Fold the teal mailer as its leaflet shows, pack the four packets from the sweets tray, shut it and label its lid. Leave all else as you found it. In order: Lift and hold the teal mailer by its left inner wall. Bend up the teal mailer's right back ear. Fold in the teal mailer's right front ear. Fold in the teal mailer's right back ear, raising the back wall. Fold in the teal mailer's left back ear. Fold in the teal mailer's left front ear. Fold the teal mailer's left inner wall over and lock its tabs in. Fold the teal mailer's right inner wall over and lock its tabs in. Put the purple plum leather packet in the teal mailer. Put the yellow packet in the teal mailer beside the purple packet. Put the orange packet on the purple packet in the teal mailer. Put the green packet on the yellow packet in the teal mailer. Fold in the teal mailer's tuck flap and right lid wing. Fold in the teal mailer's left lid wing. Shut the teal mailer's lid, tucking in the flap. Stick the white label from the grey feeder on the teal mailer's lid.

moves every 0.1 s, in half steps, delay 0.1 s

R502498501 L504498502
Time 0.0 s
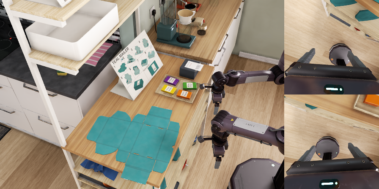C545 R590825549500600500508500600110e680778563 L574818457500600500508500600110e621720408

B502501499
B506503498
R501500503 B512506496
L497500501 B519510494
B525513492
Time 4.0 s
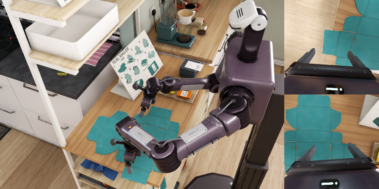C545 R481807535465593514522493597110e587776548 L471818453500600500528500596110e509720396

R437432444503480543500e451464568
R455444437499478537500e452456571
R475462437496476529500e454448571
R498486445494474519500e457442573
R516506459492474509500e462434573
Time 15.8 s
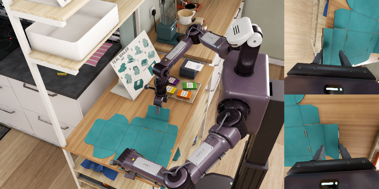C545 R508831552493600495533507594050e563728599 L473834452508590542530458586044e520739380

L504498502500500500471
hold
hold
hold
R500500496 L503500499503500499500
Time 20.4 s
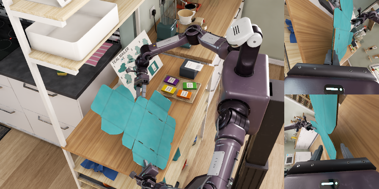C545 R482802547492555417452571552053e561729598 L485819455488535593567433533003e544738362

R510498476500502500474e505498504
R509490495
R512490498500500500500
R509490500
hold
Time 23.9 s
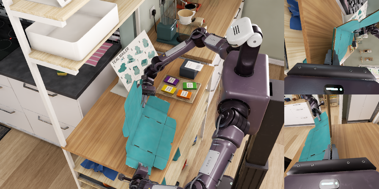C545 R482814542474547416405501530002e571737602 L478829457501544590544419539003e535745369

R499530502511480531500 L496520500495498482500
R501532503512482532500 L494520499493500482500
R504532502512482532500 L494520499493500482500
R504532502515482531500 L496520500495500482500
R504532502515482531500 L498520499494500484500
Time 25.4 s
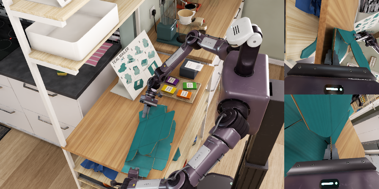C545 R485836541469561427435431469003e563737598 L475842457518549585514413547003e522753385

R499500502495504491500
R496496505487510479510
R495494507483512473504
R495494507482512472505
R496494505482514472500
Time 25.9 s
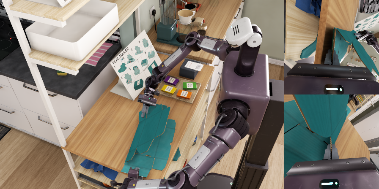C545 R483835542474559423423439479002e562739596 L475842457518549585513413547003e522753384

R496494505482514470506
R497494503482514470500
R497498503484514471500
R495498502485514469500
R495496502485514469509
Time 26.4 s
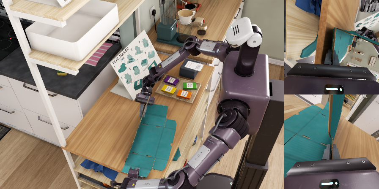C545 R481834543479552417408461499007e561744593 L475842457519549585513413548003e522753385

R495496502487514470500
R495496502489516471513
R496496505490516472500
R498492510495512472517
R502484525501508478500
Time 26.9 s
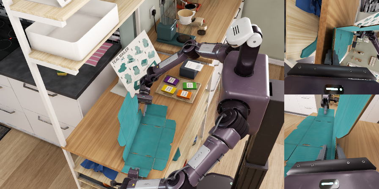C545 R479834544481548415402490516036e559748590 L475842457518549585514413548003e522753385

R507470544506506485516
R518454564509504493500
R522446570511502500500
R517464547
hold
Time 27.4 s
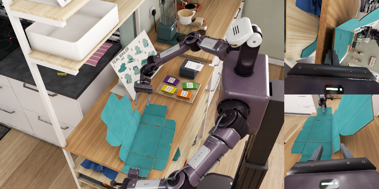C545 R482824558481556419402497521059e562739596 L475842457518550585513413548003e522753385

R503498499
hold
R503498499502500501500
hold
R517500496503496508503 L502496501497498497500
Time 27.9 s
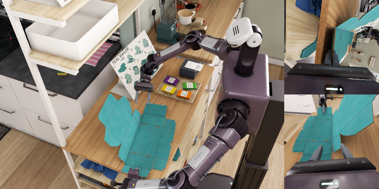C545 R482823559481556419402497520059e563737597 L475842457518549585513413548003e522753385

R539500491508492521500 L502494501497500492500
R556500487511490531500 L500490500496500489500
R560498487512490533500e559480534 L502488501495500487500
R561498485512490533500 L502490501495500487500
R559498484512488533500 L501492503495500487500
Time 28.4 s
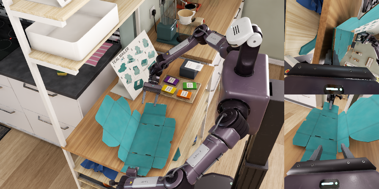C545 R494823556474558423405473511062e575734605 L474840457522550584506414550003e520752386

R558500486512488533500 L501492503496500485500
R558500486512490533503 L499490502497500486500
R559500484512490533504 L500490500497500488500
R559498484512488532500 L500490500495500487500
R559498484512488532505 L500490500495500487500
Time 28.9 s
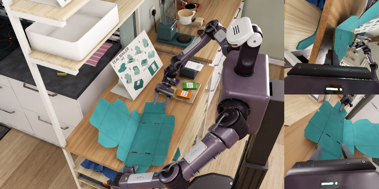C545 R509824552464557426418443497064e592731610 L474838458529549582495415553003e516751391

R559500484512490533500 L499492502495500487500
R559498484512490533500 L499492502495500487500
R561498485512488533500 L497492501495500487500
R559498484512488533500 L497492501497498488500
R559500484512488532503 L499492502495498487500
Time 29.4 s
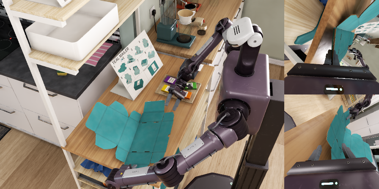C545 R525823548454552428441422481067e607729612 L473836458535548580484419556003e512750398

R533502473510492526500 L499492502496500489500
R488508453505496513495e474522500 L500496500
R455512439501498503489e437534499
R444516434
R456508450500500500470
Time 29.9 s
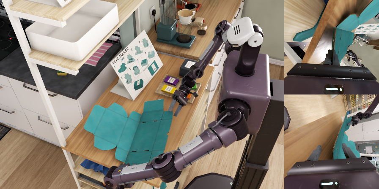C545 R525826537450549429454415473067e606732611 L472834458538547580480420557003e510749402

R480496476
R494488498500502500474
R500488504
R501490503
R500494500
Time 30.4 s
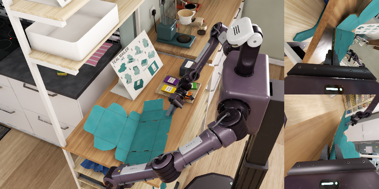C545 R520825532450549429454415474020e600735611 L472834458538548580480420557003e510749401

hold
R501498498500500500480
hold
R502500501
hold
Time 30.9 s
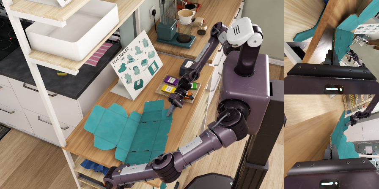C545 R520824532450549429454415474003e600735611 L472835458537547580480420557003e510749401

hold
hold
R498494504496500485500
R494488504490500472500
R492488503488500467500 L503500497499500502500
R495492502489502465500
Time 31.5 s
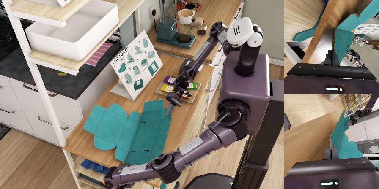C545 R518823533456552426443421478002e599734611 L472834458537547580479420557003e510749401

R495494502487504464500 L503502497
R495496502485504463500 L503502497500500504500
R497498503485506465500 L505504498499500506500
R497502503485508465500 L503504497499502508500
R497504501485510465500 L503504497500502509500
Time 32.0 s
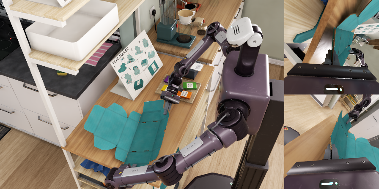C545 R516822533470553421420441491002e594734610 L473835458535548580482419556003e511750399

R497504503485510465500 L505504498501500507500
R497504503487510466500 L505504498501500507500
R495506502487510466500 L506504496500500509500
R497508503487514466500 L506504496500500509500
R497508503488516468500e481506494 L506504496500500509500
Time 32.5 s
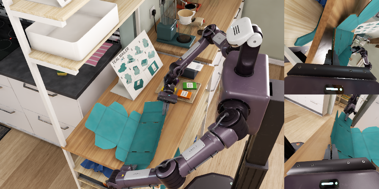C545 R514823534478549416405469506002e589737609 L473836458532549581488417555003e513750395

R497510501490516467500e485508494 L505504498500500509500
R497510501490516467500e490514493 L503504497500500509500
R497512501491518466500e490516493 L503506497502500510500
R497512503493518466500e487512494 L503506497502500510500
R497512503493516466500 L503504497500500509500
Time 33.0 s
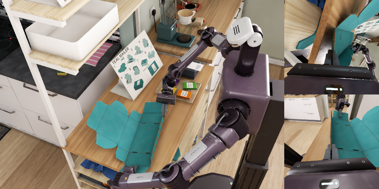C545 R513826534479546414403500523002e587740607 L474838458528549582495415552003e516751391

R497514503495518465500 L505504498502500512500
R497516501495518465500 L505506498502500512500
R497516503497518466500 L505506498502500510500
R497514501499518467500 L503506499502500510500
R497516503500518465500 L503506499502500512500
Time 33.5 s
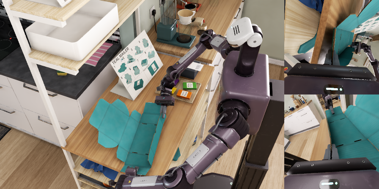C545 R511830535479548415413531538002e585743606 L475840457523550584504414550003e519753388

R497518503502516466500 L503506499502500512500
R497518501502516466500 L503506499502500512500
R497516501504516465500 L503506499502500510500
R496512500505514463500 L503504499501500507500
R495508502505514463500
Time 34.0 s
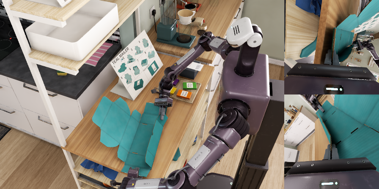C545 R509835535481554418434555551002e583746604 L475842457518549585513413548003e522754385

R495506502507514464500 L503500499
R496504500507512464500
R496504500505510467500
R500502500505504478500
R503502499503500493500 L503498499499500502500
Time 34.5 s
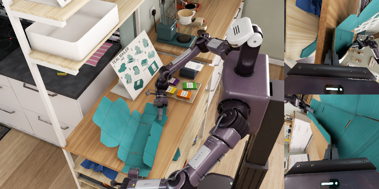C545 R507836535489561422460569560003e578746602 L475842457518550585513413548003e522754385

R507500499500494509500e500494500
R512498498500490524510
R512496498499488532504
R513494499498488534505 L502498501
R512494498498486534500
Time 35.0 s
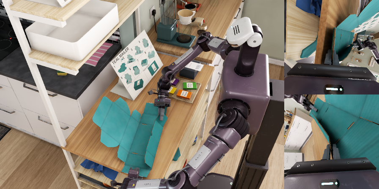C545 R509836535483559421445561557013e580745604 L475842457518550585513413548003e522754385

R509496500500486535500
R508498501502488536500
R509498500502486536503
R509498500503486534500
R509496500503486534507
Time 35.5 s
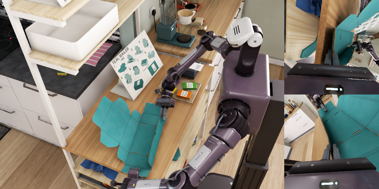C545 R511835535476552418421539548009e586745605 L475842457517550585513413548003e522754385

R510496498505484535500
R510496498505484533513e499494502
R511496500507486529500e497490503
R513492506510488528511
R516482522511490520500
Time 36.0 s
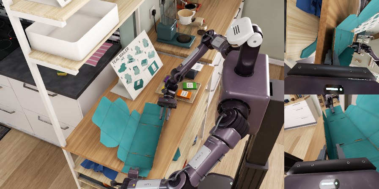C545 R514834535473549417408511537036e588744606 L475842457517550585513413548003e523754385

R522472540511492509460
R522456560511496500500
R522448569509498493500
R515464546507500494500
R507488514
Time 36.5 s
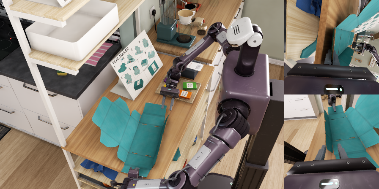C545 R519824548474556421406503533032e597735610 L475842457517550585513413548003e523754385

hold
hold
hold
R503498499 L503500499
hold
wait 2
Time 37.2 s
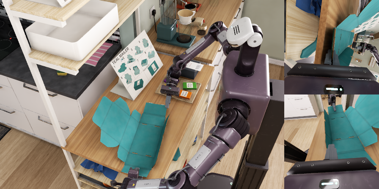C545 R519824549475556421406504533000e598733611 L475842457518550585513413548003e522754385

hold
hold
R501500498
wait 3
R520528498505506489500
R538556499511512479500
R545566496515514476500
R545562491515514476500
